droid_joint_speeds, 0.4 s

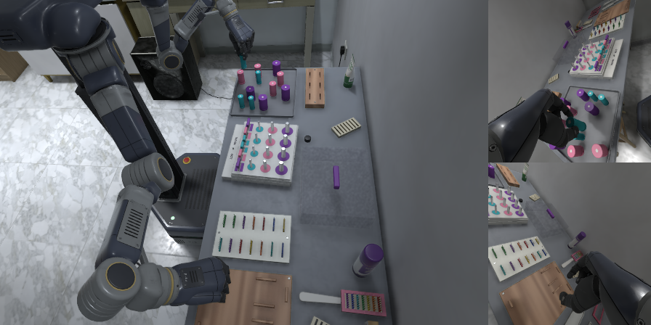R joints 61 60 15 53 26 -112 -83, 372 -632 246, 0 0 -100, 92 40 0, 17, tips 15 24 124, 15 69 126, 6 44 74, -10 40 66, -21 39 60. L joints -10 -1 36 126 37 -106 -54, 340 211 173, 0 0 -100, -71 70 0, 7, tips 15 -30 124, 15 -61 126, 6 -44 66, -10 -41 58, -21 -40 53. Torso joints 635. Base. Camera 529 -756 881, -15 55 -82, 99 9 -12

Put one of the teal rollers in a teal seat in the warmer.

[0.00, 0.00, 0.00, 0.00, 0.00, 0.00, 0.00, 0.82, 0.000, 0.000, 0.000, 0.000, 0.000, 0.000, 0.000, 0.000, 0.000, 0.000, 0.000, 0.000, 0.000, 0.000, 0.000, -0.49, 0.09, -0.56, -0.04, -0.50, 0.40, 0.75, 1.00, 0.000, 0.000, 0.000, 0.000, 0.000, 0.000, 0.000, -0.003, -0.005, -0.001, -0.004, -0.005, -0.001, -0.003, -0.001, 0.000, 0.000, 0.000, 0.000]
